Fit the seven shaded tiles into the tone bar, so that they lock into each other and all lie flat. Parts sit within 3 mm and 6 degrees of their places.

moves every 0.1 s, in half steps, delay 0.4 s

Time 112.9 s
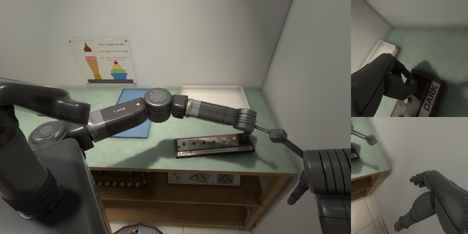C543 R579613305500600500584500554096t515488623i521606624m504606625r487607622l472604602e552600222 L572660387498600507446505416002t516466624i516443625m506456566r490458558l478459553e481602375

L497506505492500500500
L497510505492500500500
L499506504494500500500
hold
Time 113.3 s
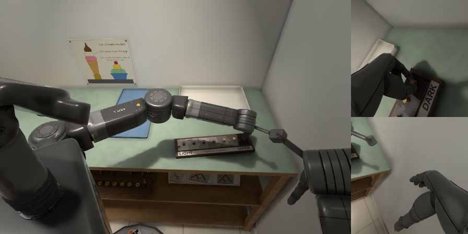C543 R579613305500600500584500554096t515488623i521606624m504606625r487607622l472604602e552600222 L572661387498600506446504416002t515466624i516443626m506456566r490458558l478459553e481603375

L498500500
hold
hold
L498500500t501496499i501504499
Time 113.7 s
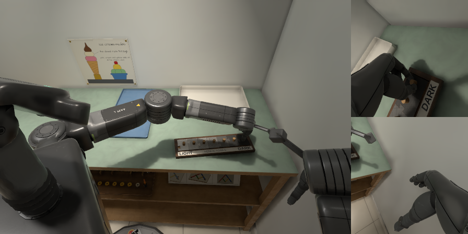C543 R579613305500600500584500554096t515488623i521606624m504606625r487607622l472604602e552600222 L573662388498600501446500416002t515466624i516443626m506456566r490458558l478459553e481604375

Lt501500500i500500501
L498498500t500501500i500499500
Lt500502500i500499499
Lt500502500i500498499
Lt500502500i499497500
Lt500507500i499491500m500500502r500500502l500501502
